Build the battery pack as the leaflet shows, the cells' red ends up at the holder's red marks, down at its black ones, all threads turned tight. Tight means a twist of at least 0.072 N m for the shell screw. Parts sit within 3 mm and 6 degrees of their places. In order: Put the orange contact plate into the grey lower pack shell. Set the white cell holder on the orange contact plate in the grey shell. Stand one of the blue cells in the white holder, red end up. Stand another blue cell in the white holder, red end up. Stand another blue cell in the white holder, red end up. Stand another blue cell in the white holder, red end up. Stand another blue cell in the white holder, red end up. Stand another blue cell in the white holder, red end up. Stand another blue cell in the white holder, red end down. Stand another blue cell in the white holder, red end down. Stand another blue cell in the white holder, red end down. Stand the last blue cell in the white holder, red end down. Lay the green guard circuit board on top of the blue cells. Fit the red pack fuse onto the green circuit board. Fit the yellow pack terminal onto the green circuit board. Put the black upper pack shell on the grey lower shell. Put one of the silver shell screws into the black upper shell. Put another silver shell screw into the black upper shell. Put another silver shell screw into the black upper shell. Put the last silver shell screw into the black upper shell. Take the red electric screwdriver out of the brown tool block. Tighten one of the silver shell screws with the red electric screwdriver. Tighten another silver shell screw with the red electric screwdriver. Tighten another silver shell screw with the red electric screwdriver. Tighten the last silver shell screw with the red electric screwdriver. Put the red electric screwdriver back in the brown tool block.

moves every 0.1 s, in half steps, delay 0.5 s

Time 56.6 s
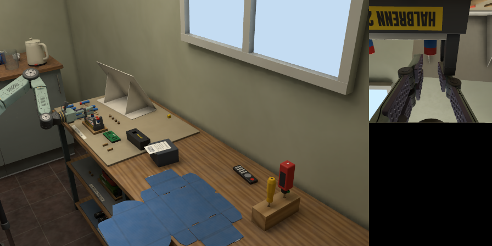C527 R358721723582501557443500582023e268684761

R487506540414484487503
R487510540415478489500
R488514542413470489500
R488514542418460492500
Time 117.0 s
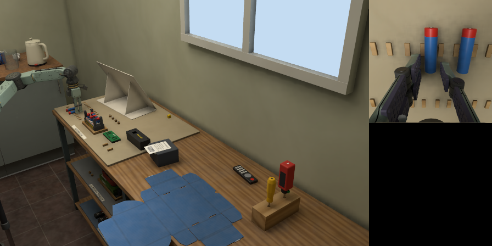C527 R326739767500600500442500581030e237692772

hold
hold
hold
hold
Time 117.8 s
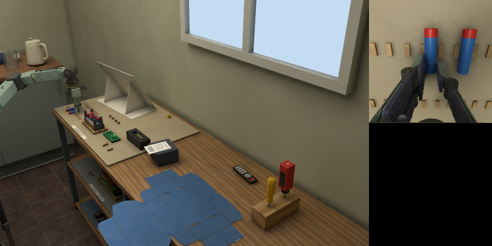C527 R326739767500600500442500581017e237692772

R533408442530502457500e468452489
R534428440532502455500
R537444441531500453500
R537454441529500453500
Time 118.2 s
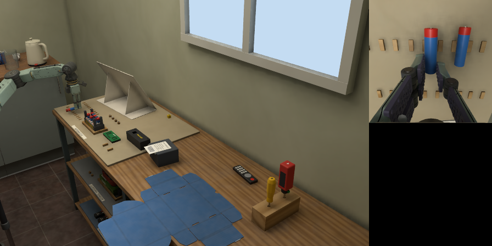C527 R326731766503600502441500581017e236688772

R541458432533502450500
R545462425538502445500e527502499
R547470418541500442500e551506499
R545482418539500443500e570498491
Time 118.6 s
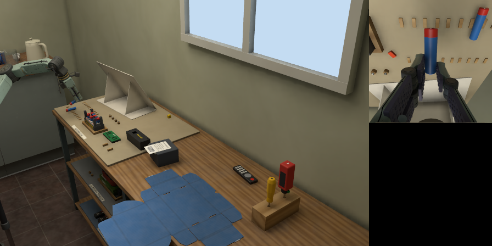C527 R333714755532592523442499581017e231679769

R541492426533502450500e584514489
R537498435528502456500e592524487
R539508434530500455500e609512473
R538516431531500453500e621502455
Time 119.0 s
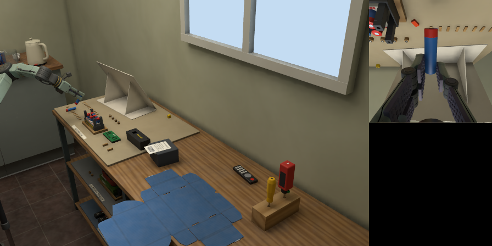C527 R342705740561566544442500582017e232676768

R529524441526500463500
R519532462516500475500
R510524483507500488500
hold
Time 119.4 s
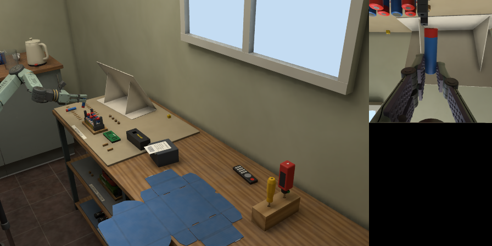C527 R351704726578529555442500582017e249679767

hold
hold
R500518500
R500536502
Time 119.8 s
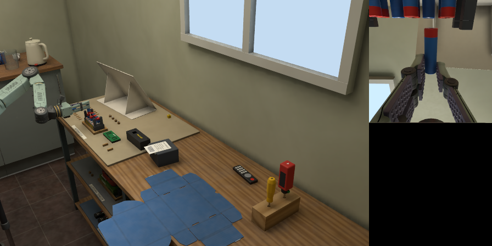C527 R356710715582501557443501582017e270680759

R500540502
R500534500
R500526500
R500520500
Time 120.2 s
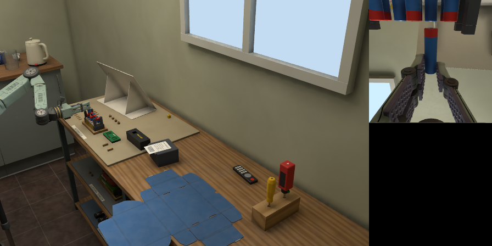C527 R356710715582500557443501582017e271681758

hold
hold
R500500500
hold
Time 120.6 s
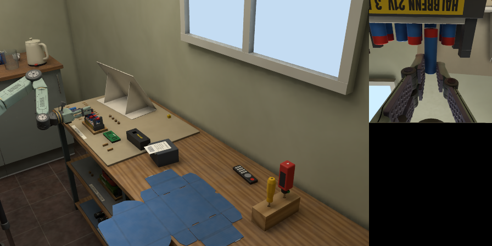C527 R356718715582500557443501582017e274685758

hold
R500504500
R500508500500500500510
R500506500502500500506
hold
R500500500500500500500
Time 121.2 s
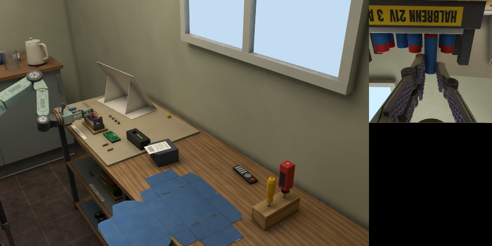C527 R356720715582501557443501582017e275687758

hold
hold
R497474505497500505500
R490450517494500510503
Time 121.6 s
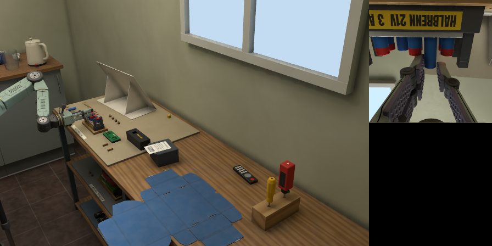C527 R356721715582500557443501582022e275687758

R475446548484500525500
R459458576473500542504
R455470582468500545500
R458482570471500540500
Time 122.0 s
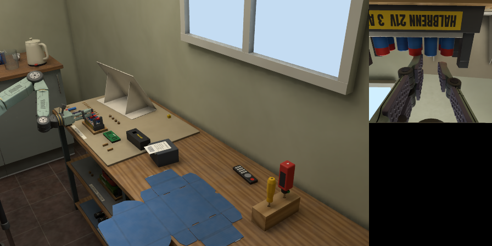C527 R356721715582500557443501582023e275687758

R457494575470500545500
R451500584469500549500
R447508592464500552500
R445518592460500555503
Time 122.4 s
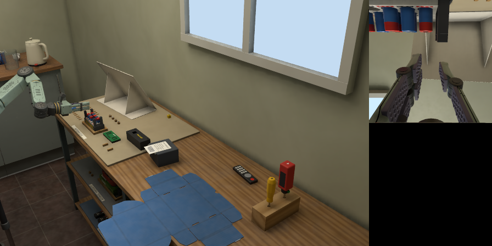C527 R352712724580521557442500582027e256680765

R447528585462502555500
R448534579466502552500
R452540572469500547500
R459542566471500542500e511506501
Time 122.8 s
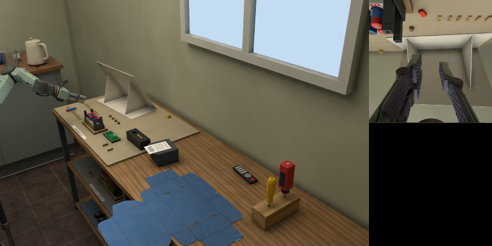C527 R342709740567556548442499582027e232680769

R458548570470500545500
R456554573471500547500
R466556554478500536500
R479550532487500522500
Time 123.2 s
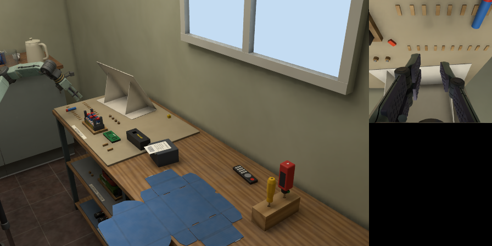C527 R331714758540588528443500582030e224683771

R491530513496500509500
hold
hold
hold
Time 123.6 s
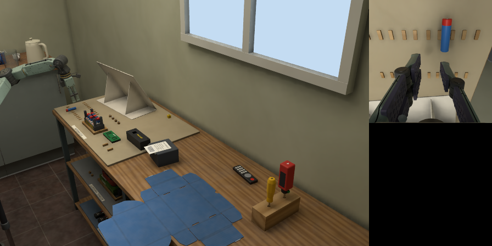C527 R322724773510599506443501582030e228686771

R500522502500498500500e496504501
R499542502500496500500e495514503
R499546502e493518504
R500534500
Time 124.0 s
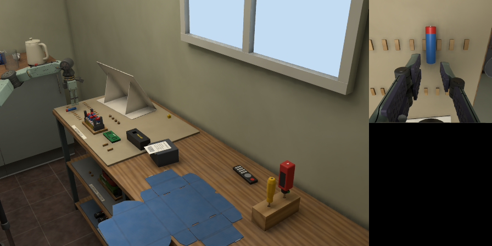C527 R319730777500600500443500583030e231689772

R500520500
hold
hold
R500500500500500500480
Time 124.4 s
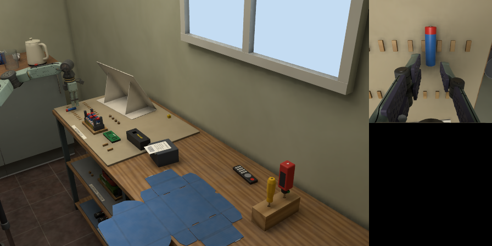C527 R319735777500600500442500582030e230690772

hold
hold
hold
hold
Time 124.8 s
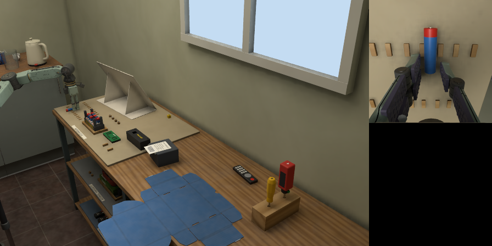C527 R319739777500600500442500581030e229692773

hold
hold
hold
R500474498
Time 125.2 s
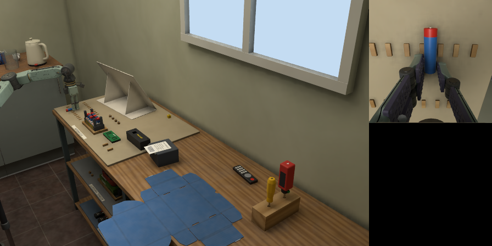C527 R319739777500600500442500581018e229693773

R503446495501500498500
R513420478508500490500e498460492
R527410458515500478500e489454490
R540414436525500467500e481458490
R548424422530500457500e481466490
